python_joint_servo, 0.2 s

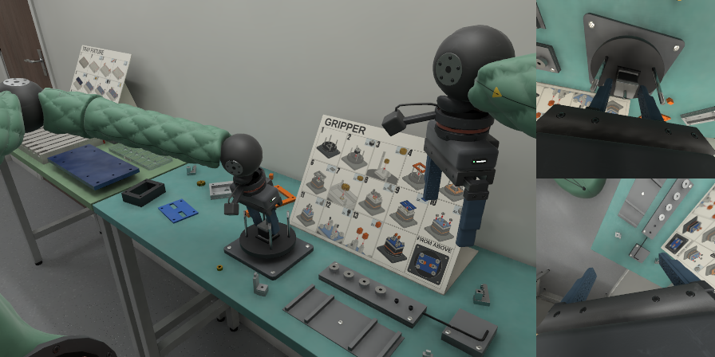R joints 112 71 -92 127 -73 100 -63, 571 -352 1153, 0 1 -100, 87 50 0, 110. L joints 96 36 -103 115 75 -72 67, 732 40 930, 27 -7 -96, 26 97 0, 45. Torso joints 637. Camera 6 -388 1487, 77 44 -46, 47 -88 -5
right.servo_j([1.951, 1.242, -1.603, 2.214, -1.277, 1.750, -1.099])
right.gripper.move(0.110)
left.servo_j([1.681, 0.624, -1.803, 1.999, 1.307, -1.257, 1.174])
left.gripper.move(0.045)
torso.move(0.637)

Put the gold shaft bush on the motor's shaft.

left.servo_j([1.706, 0.629, -1.777, 2.004, 1.344, -1.285, 1.162])
